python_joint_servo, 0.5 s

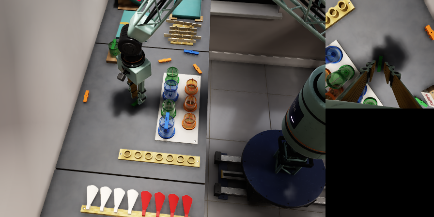R joints -1 49 98 1 33 -49, 840 19 869, -1 1 -100, 76 -65 -1, 33. Torso joints 159. Base. Camera 650 799 1979, 5 -55 -84, -99 -10 0
arm.servo_j([-0.021, 0.857, 1.713, 0.011, 0.578, -0.847])
arm.gripper.move(0.033)
torso.move(0.159)
base.move(0.000, 0.000, 0.000)

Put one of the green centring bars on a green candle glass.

arm.servo_j([-0.021, 0.862, 1.719, 0.004, 0.560, -0.843])
